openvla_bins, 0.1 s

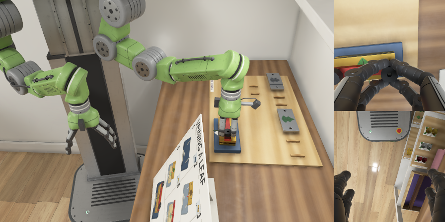R -248 110 979, 7 79 61, 99 -13 6, 126, tips 18 -74 147, 18 74 147, -18 74 147, -18 -74 147. L 206 70 1000, 7 79 61, -23 61 -76, 0, tips 19 7 146, 18 -7 146, -18 -7 146, -18 7 146. Base. Camera 755, -7 -79 -61

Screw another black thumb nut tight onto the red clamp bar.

128 128 128 128 128 128 255 128 128 128 128 128 128 128 128 128 128 128 128 128 128 128 131 160 152 0 129 128 128 128 128 128 127 128 128 127 128 128 128 128 128
